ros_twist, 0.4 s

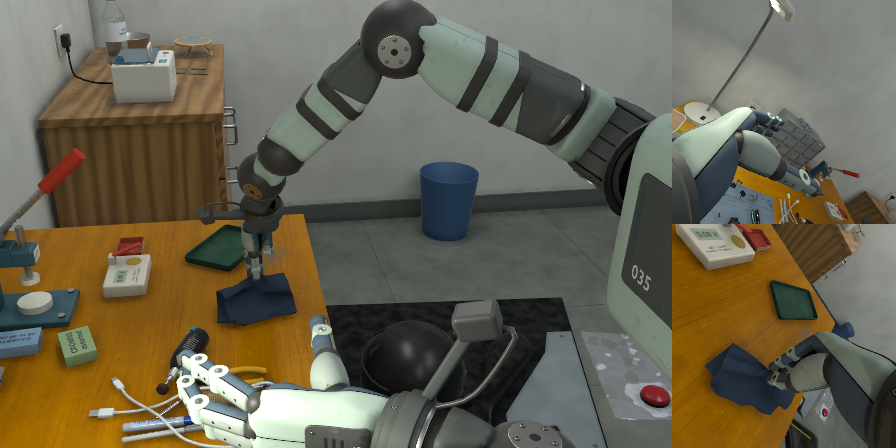R 514 -468 66, 0 19 -98, 3 -98 -19, 2, tips 12 29 106, 20 42 105, 5 43 106, -8 35 51. L 523 110 334, 32 -95 3, -95 -32 4, 81, tips 13 10 103, 18 -89 104, 3 -89 105, -11 -90 102. Camera 527 520 628, -13 -89 -44, -99 14 0

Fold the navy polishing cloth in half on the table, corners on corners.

right_twist: {linear: {x: 0.000, y: -0.066, z: -0.047}, angular: {x: 0.05, y: 0.01, z: 0.00}}
right_gripper: {position: 0.000}
right_thumb: {thumb_x: 0.000, thumb_y: 0.000, thumb_z: 0.000}
right_index: {index_x: 0.000, index_y: 0.000, index_z: 0.000}
right_middle: {middle_x: 0.000, middle_y: 0.000, middle_z: 0.000}
right_ring: {ring_x: 0.000, ring_y: 0.000, ring_z: 0.000}
left_twist: {linear: {x: 0.000, y: -0.001, z: 0.000}, angular: {x: 0.00, y: 0.00, z: 0.00}}
left_gripper: {position: 0.081}
left_thumb: {thumb_x: 0.000, thumb_y: 0.000, thumb_z: 0.000}
left_index: {index_x: 0.000, index_y: 0.000, index_z: 0.000}
left_middle: {middle_x: 0.000, middle_y: 0.000, middle_z: 0.000}
left_ring: {ring_x: 0.000, ring_y: 0.000, ring_z: 0.000}
